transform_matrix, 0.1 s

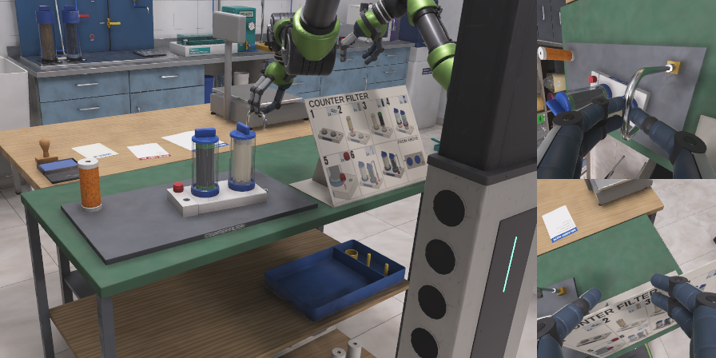R 513 -248 367, 55 -16 -82, -28 -96 0, 55, tips 0 -37 145, 12 35 146, -12 35 146. L 602 15 223, 2 57 -82, 2 -82 -57, 4, tips 0 11 144, 12 -10 146, -12 -10 146. Base. Camera -613 861 605, 75 -55 -37, -58 -82 4
right matrix: 0.786 -0.279 0.552 0.513 -0.230 -0.960 -0.158 -0.248 0.574 -0.003 -0.819 0.367; gripper: 0.055; thumb: 0.000 -0.037 0.145; index: 0.012 0.035 0.146; middle: -0.012 0.035 0.146
left matrix: 1.000 0.019 0.025 0.602 0.002 -0.819 0.573 0.015 0.031 -0.573 -0.819 0.223; gripper: 0.004; thumb: 0.000 0.011 0.144; index: 0.012 -0.010 0.146; middle: -0.012 -0.010 0.146
base: 0.000 0.000 0.000

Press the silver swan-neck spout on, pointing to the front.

right matrix: 0.786 -0.279 0.552 0.512 -0.229 -0.960 -0.160 -0.248 0.574 -0.001 -0.819 0.367; thumb: 0.000 -0.038 0.145; index: 0.012 0.035 0.147
left matrix: 0.999 0.004 0.034 0.607 -0.016 -0.819 0.574 0.018 0.030 -0.574 -0.818 0.258; gripper: 0.000; thumb: 0.000 -0.007 0.135; index: 0.012 0.006 0.139; middle: -0.012 0.004 0.139
